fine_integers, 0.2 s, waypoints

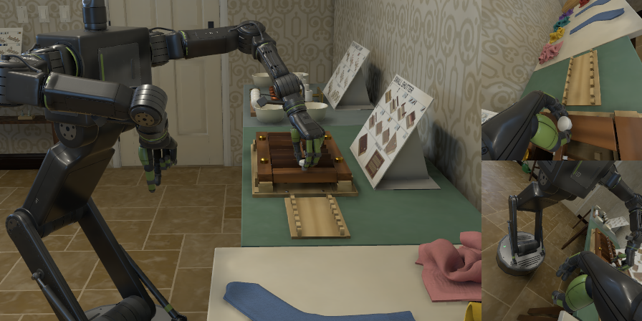R 424 -280 151, 0 0 -100, -54 84 0, 26, tips 15 26 124, 23 68 126, 7 67 125, -10 41 66, -21 39 60. L 558 226 79, -1 0 -100, -90 43 1, 23, tips 15 -27 124, 24 -64 126, 7 -65 125, -10 -43 56, -22 -42 51. Base. Camera 1230 -1243 588, -49 82 -30, 86 51 -2
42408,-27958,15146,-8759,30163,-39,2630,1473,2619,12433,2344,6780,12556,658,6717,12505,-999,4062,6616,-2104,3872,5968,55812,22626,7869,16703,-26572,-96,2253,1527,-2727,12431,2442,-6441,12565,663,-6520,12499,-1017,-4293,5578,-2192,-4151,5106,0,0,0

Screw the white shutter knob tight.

42427,-28055,15102,-8709,30188,-37,2508,1488,2614,12431,2341,6775,12557,655,6663,12518,-1010,4080,6473,-2075,3865,5967,55726,22533,8251,19335,-24662,-145,2420,1569,-2574,12434,2434,-6645,12573,661,-6723,12499,-1064,-4241,5565,-2071,-3974,5193,-19,-80,-7
